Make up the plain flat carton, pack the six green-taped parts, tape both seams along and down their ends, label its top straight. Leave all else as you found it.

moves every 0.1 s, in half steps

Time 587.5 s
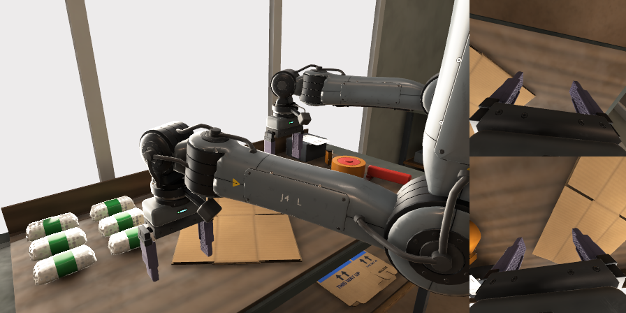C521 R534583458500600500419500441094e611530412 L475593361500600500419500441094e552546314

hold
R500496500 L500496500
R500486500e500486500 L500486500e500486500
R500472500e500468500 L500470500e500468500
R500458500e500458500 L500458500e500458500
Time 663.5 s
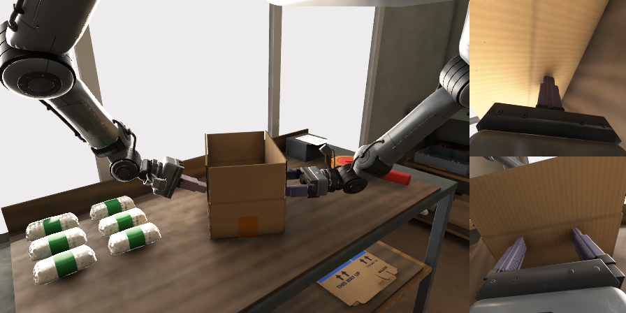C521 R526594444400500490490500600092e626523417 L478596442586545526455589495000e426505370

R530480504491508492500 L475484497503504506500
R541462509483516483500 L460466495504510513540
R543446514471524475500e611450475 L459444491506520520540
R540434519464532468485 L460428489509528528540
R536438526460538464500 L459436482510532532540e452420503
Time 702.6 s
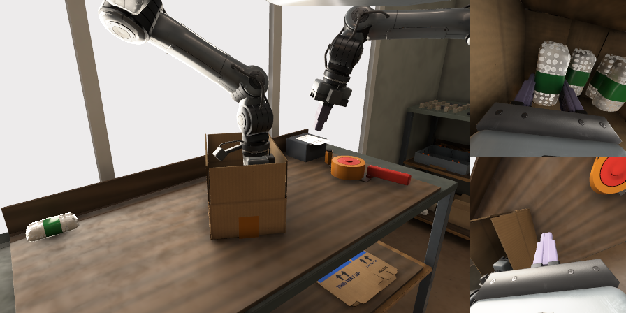C521 R558562465473596508596526510000e645495436 L511599425500600500490500600047e452486410

L500512500500500500509
hold
hold
hold
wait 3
L500472500
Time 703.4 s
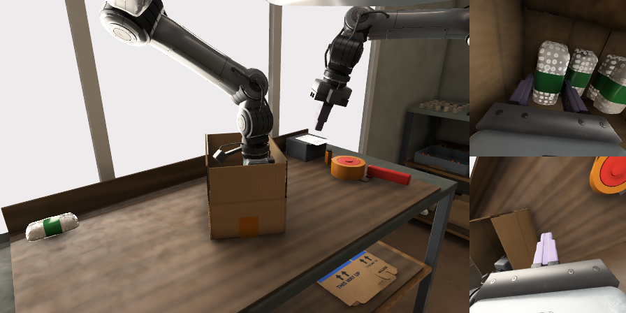C521 R558562465473596508596526510000e645495436 L511600425500600500490500600056e453487409

L500440500
L499408501
L497384500e475432514
L497374500e476420516
L490380502499500501504
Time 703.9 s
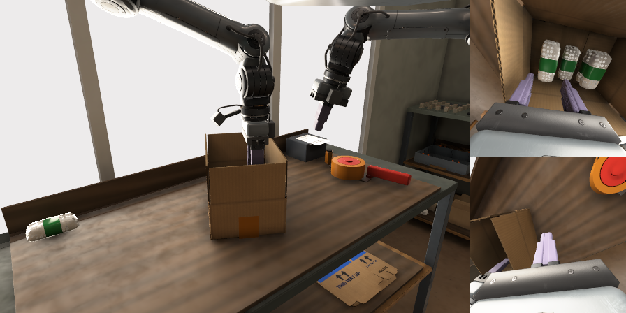C521 R558562466473596508596526510000e645495436 L511573425501600500490500600056e446472412

L460412498499496501500e460428495
L422448497500492500509e436430474
L392476496500488500500
L378494493500486500514
L374508492497486500500
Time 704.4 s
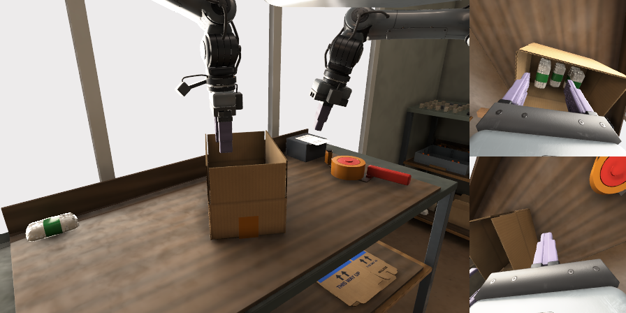C521 R558562466473596508596526510000e645495436 L489560424500600501482499598070e427458402

L373514496499486501500e424490420
L374520497500486500500e434492419
L375528496500488500500e444500420
L378534493500488500500e455502428
L380538494500486500500
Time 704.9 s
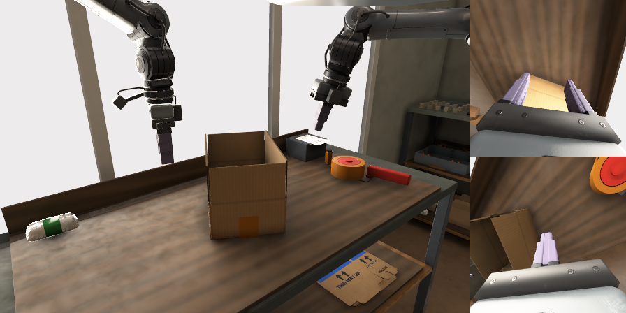C521 R558562465473596508596526510000e645495436 L454566423500600500469501595070e410457380

L378540496501486501500
L378540496501488501500
L377540494500488500500e485508461
L380540494500486500500e491508472
L378542496501486501500e496518482
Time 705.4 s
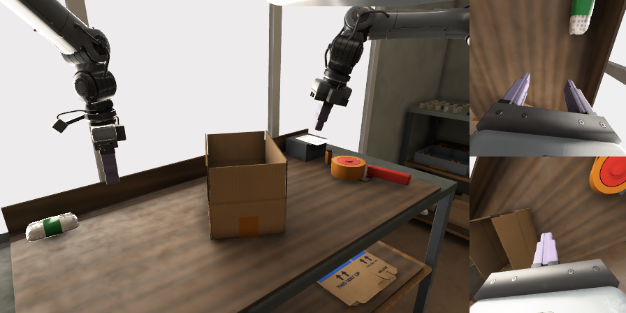C521 R558562466473596508596526510000e645495436 L420577421501600500457500591070e404460367

L378542496500486500500e498530482
L378540496500486500500e504530496
L383538494501488501500
L405532497501490501500
L433522497499492501500
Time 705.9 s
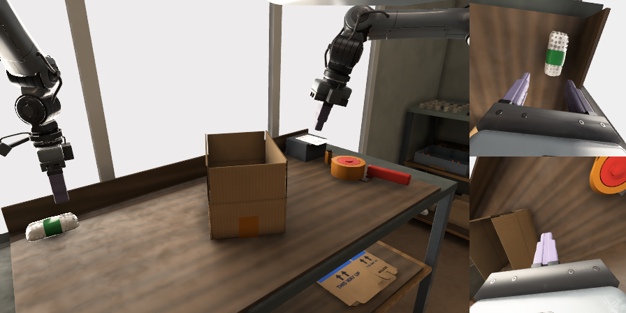C521 R558562466473596508596526510000e645495436 L389588420501600500447500585070e406468368

L466512500
hold
L500500500501500501500
hold
hold
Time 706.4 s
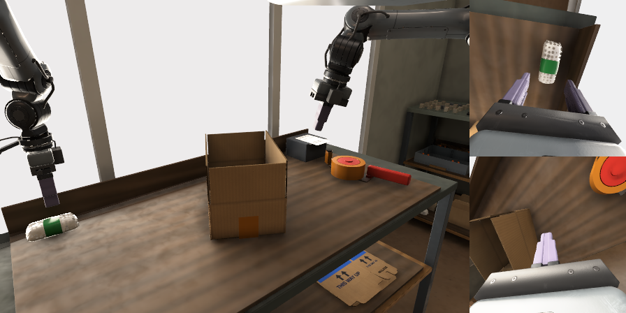C521 R558562465473596508596526510000e645495436 L384590420500600500446500584070e407469369

hold
hold
L500518500
L500538497
L503554497
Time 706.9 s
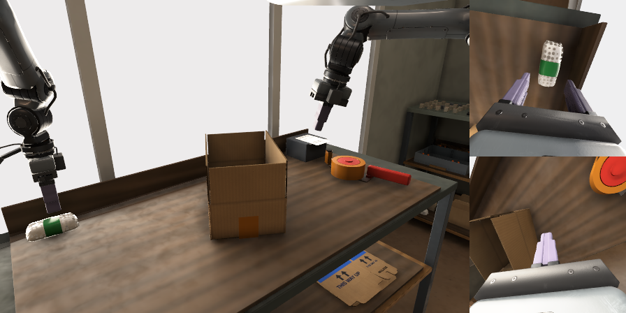C521 R558562466474596508596526510000e645495436 L384595419500600500446500584070e408472371

L500562497
L500562500
L500554500500500500473
L500540500
L500528500
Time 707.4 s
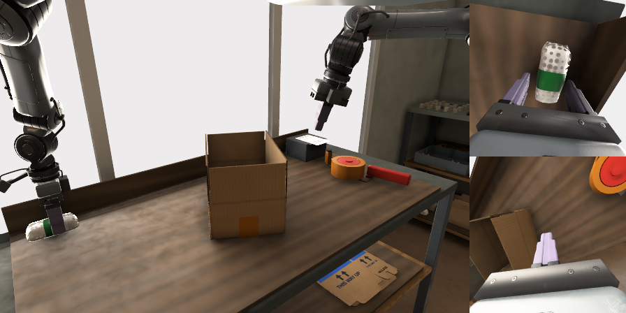C521 R558562466474596508596526510000e645495436 L384609419500600500446500584070e416485377

L500516500
hold
hold
hold
hold
L499478501500500500494
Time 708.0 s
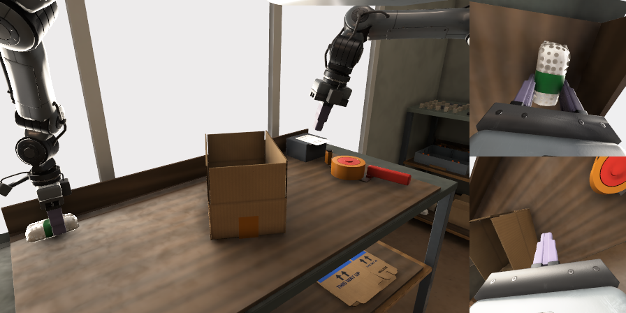C521 R558562465473596508596526510000e645495436 L384611419500600500446500584047e418487377

L500456500
L511436503500502500500
L534426505500504500500e457430472
L567428512500508500500
L595436517499510499500
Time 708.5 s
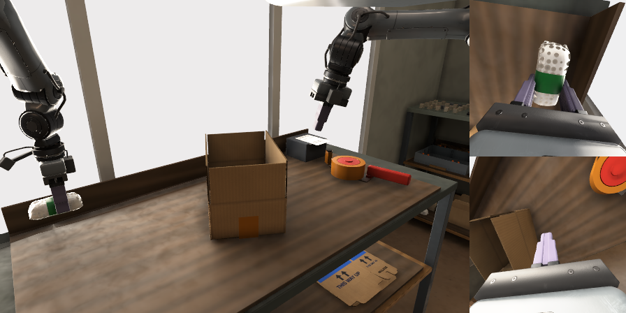C521 R558562465473596508596526510000e645495436 L392594421499600500448499586047e408471370

L609440520499512499500
L611442521499512499500
L609442520499512499500e499470510
L612442520500512497500e503472520
L612442520500512500500e507474527
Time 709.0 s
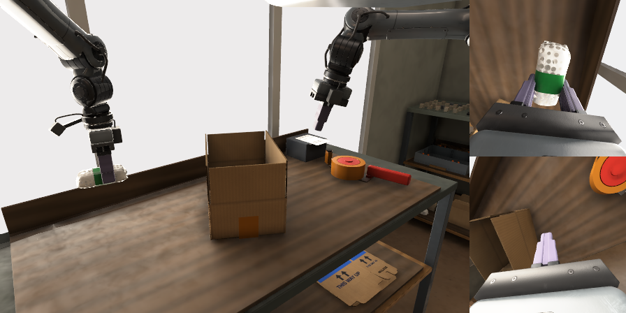C521 R558562465473596508596526510000e645495436 L422577426500600500458500591047e406462370

L612442520500512500500
L611442521499512499500
L611446521499512499500
L613454521500512500500
L615462520500512500500e543486570
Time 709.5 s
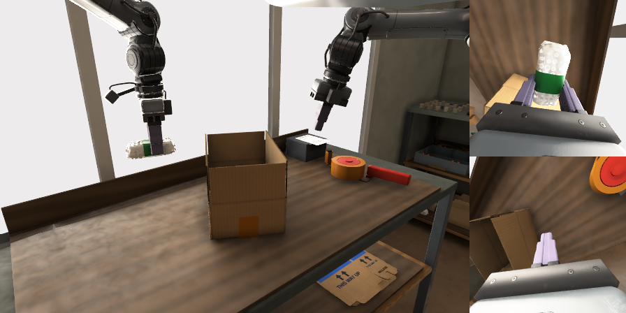C521 R558562465473596508596526510000e645495436 L453562432500600500469499595047e412458383

L616472521499514499500
L620480523499514499500
L622490521500514500500
L625496521500514500500
L626500523499512499500e588506573
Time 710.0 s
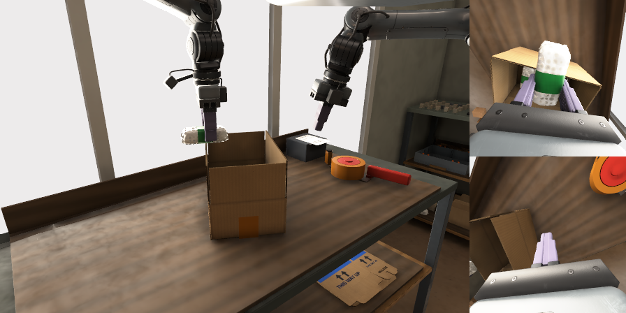C521 R558562465474596508596526510000e645495436 L487558438500600500482500598047e430459404

L620504523500512500500
L596524519500510500500
L569552512501508499500
L534584505
L509608503
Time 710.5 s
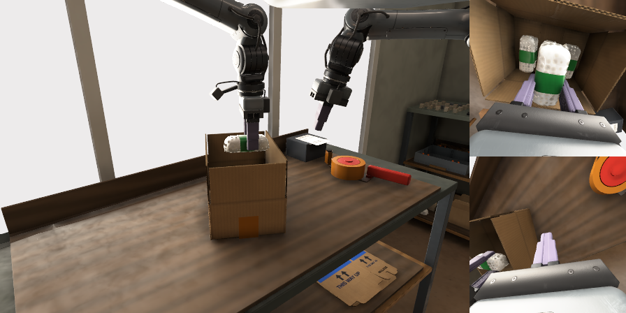C521 R558562466474596508596526510000e645495437 L510569442500600500490500600047e450467415

L497616500e528564494
L497612500
L497596500
L499576499
L497550500
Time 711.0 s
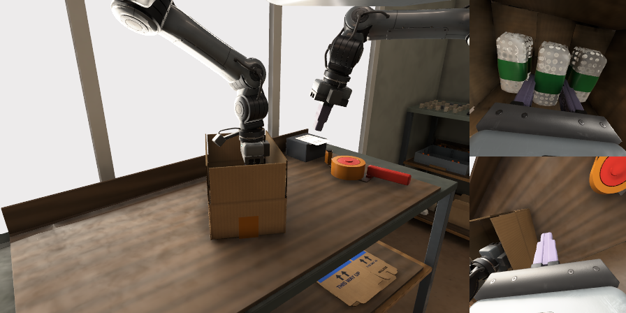C521 R558562465474596508596526510000e645495436 L510597442500600500490500600047e458483413

L497528500500500500510
L497512500500500500509
hold
hold
hold
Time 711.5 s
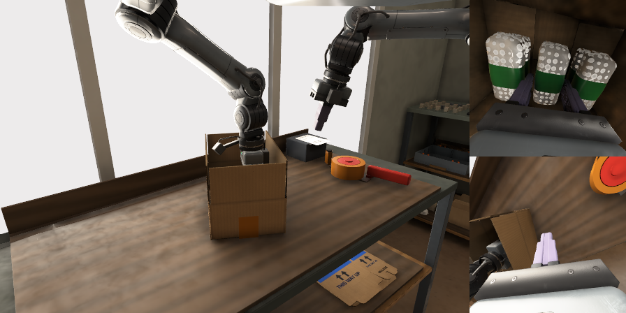C521 R558562466473596508596526510000e645495436 L510600442500600500490500600056e459486412

hold
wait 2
R479498504497500503500e486494514 L500476500
R453498510494498506500e466490531 L500448500
R427496521493498507500e445484547 L497420503
R408494525490496507500e430478555 L499400501e472438512
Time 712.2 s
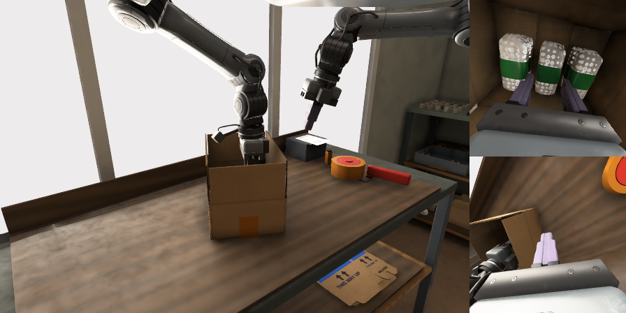C521 R549562468470595504595529509000e638493442 L510590442500600500490500600056e455480414

R401492527489496509500e418488546 L499390501e475432512
R401494527489496509500e414502533 L500392500e476436507
R403496522489496509500e413506526 L499398493
R401494524492498509500 L494406486499500501515
R400492525492498509500 L483438458
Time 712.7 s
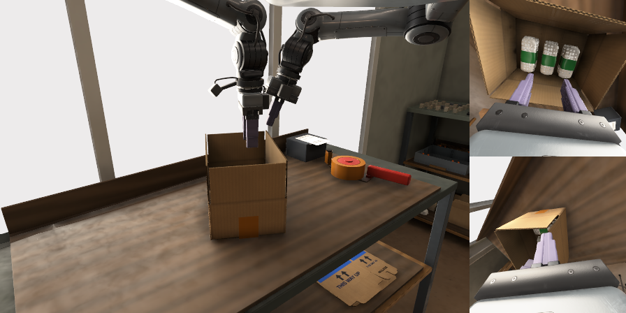C521 R521560475463593493592538509000e614492452 L509561441500600501490499600056e447462415

R400494525489496509500 L471474427500500500530e449482475
R401494524489496509500 L462496410e450476474
R406494525490496510500 L462502407499500499527e454480472
R424496521493498507500 L469504423e462494474
R448498513496500504500 L477504444
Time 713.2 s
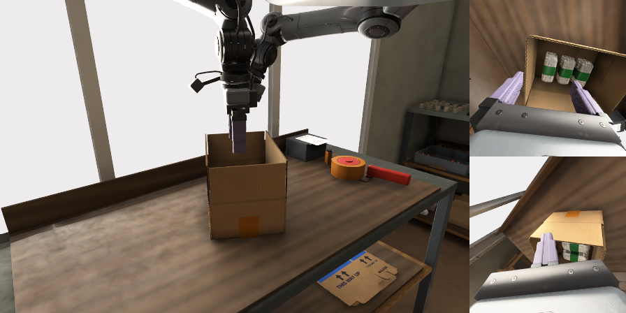C521 R495558481456588482588546508000e587487454 L500558419500600501490499599094e434458408

R475498509 L490502470
hold
R501500501500500500500
L500500500
hold
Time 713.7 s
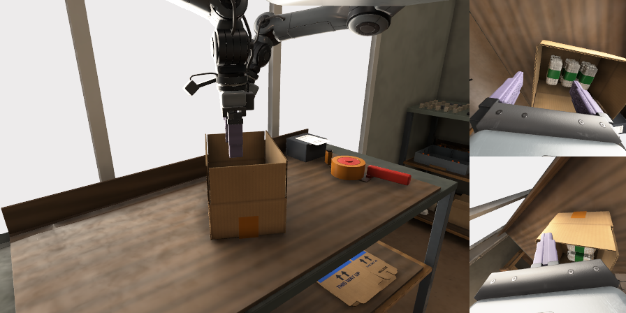C521 R492558482455587482588547508000e582486454 L498558415501600500490500599094e432458406

R500502500 L499502501
R501518493 L500516506
R501534487 L500534508
R501548490 L501546504
R501550496 L499548504
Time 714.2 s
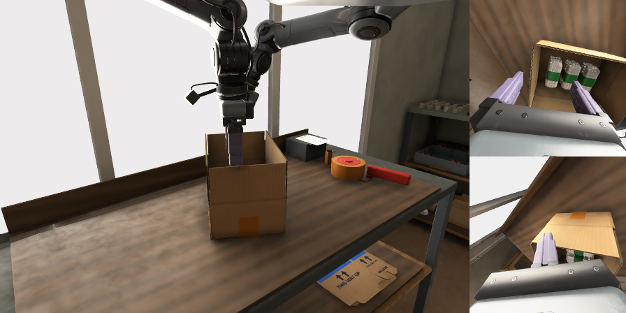C521 R492565481455588482588547508000e582488453 L498565417501600500490500600094e433462406

R500532492 L497532509
R501510484 L497512514
R503500477499500501500 L497502523
R504500465496498501500 L498500531
R505502455493496499500 L498502537
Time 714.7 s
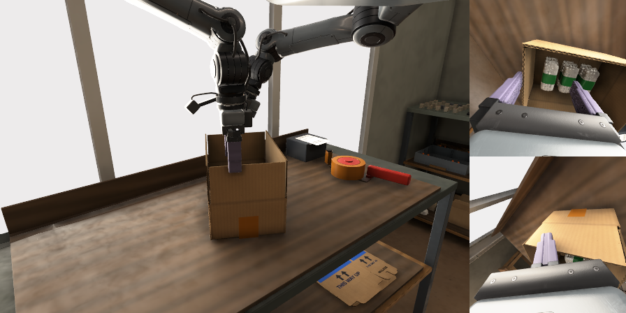C521 R493569475455587480588547508000e585492451 L498569421500600500490500600094e434465407

R504506448493496499500 L498506542e514494511
R504520445493496499500 L498512548
R506534445490494499500 L496518550
R505548458490494499500 L496526547
R504558473490494499500 L498532545
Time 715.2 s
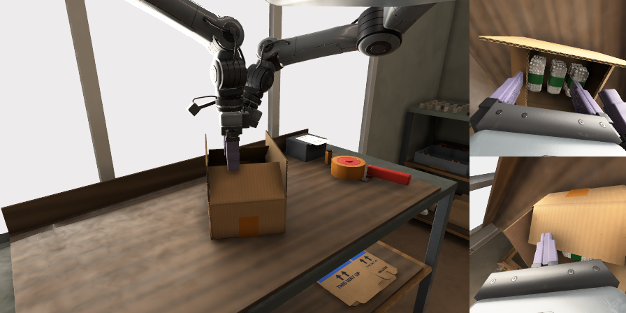C521 R494575462457586472588547508000e586498448 L497573433500600499490501600094e438466409

R503556491493496499500 L496536538
R501546501493498499500 L497542528
R500532506496498499500 L499544521
R501520507497498500500 L499542516
R501514507 L500538508
